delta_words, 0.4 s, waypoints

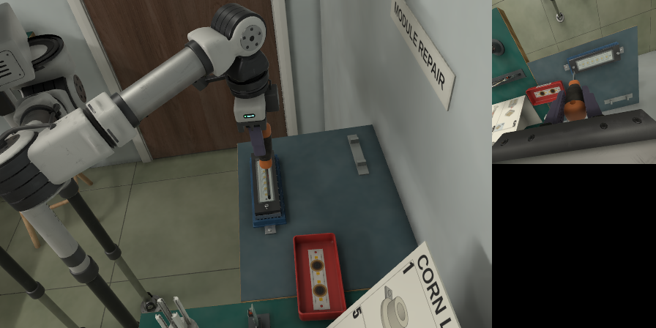R -59 524 585, 0 100 0, 5 0 100, 31. Camera 759, -11 70 71, 99 16 0

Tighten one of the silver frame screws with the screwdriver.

R left 2 down 12 away 1 ccw 6 close 10
